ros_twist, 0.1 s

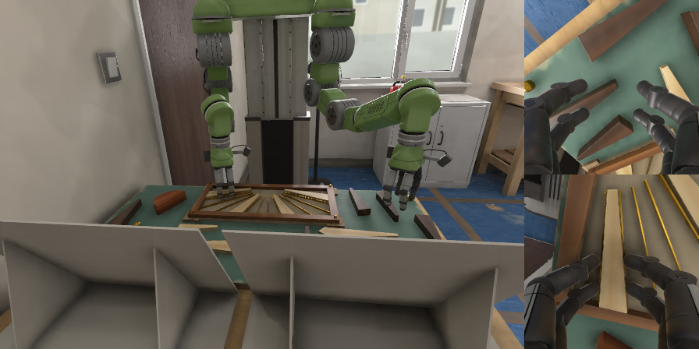R 339 -135 46, 0 -1 -100, 94 33 0, 24, tips 19 -19 146, 18 21 146, -18 24 147, -18 -24 147. L 442 367 89, 0 0 -100, 83 -56 0, 53, tips 18 35 146, 18 -34 146, -18 -34 146, -18 34 147. Base. Camera 1154 113 472, -90 -14 -41, -13 99 -4

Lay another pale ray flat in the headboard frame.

right_twist: {linear: {x: 0.063, y: -0.021, z: 0.108}, angular: {x: -0.01, y: 0.00, z: 0.05}}
right_gripper: {position: 0.047}
right_thumb: {thumb_x: 0.000, thumb_y: -0.042, thumb_z: 0.000}
right_index: {index_x: 0.000, index_y: 0.039, index_z: 0.000}
right_middle: {middle_x: 0.000, middle_y: 0.034, middle_z: 0.000}
right_ring: {ring_x: 0.000, ring_y: -0.033, ring_z: 0.000}
left_twist: {linear: {x: 0.057, y: -0.081, z: -0.012}, angular: {x: 0.00, y: -0.02, z: 0.45}}
left_gripper: {position: 0.053}
left_thumb: {thumb_x: 0.000, thumb_y: 0.000, thumb_z: 0.000}
left_index: {index_x: 0.000, index_y: 0.000, index_z: 0.000}
left_middle: {middle_x: 0.000, middle_y: 0.000, middle_z: 0.000}
left_ring: {ring_x: 0.000, ring_y: 0.000, ring_z: 0.000}
cmd_vel: {linear: {x: 0.000, y: 0.000}, angular: {z: 0.00}}
